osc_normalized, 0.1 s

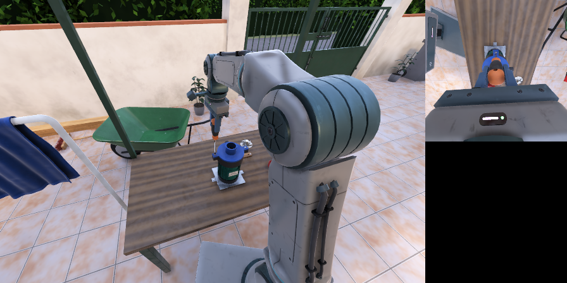R 499 209 383, 2 3 -100, 86 51 4, 31. Base. Head 7 42. Camera 6 160 750, 73 9 -67, 12 -99 0

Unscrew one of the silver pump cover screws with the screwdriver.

[0.000, -0.003, 0.000, -0.006, 0.006, 0.356, 0.60, 0.000, 0.000, 0.000, 0.000, 0.000]
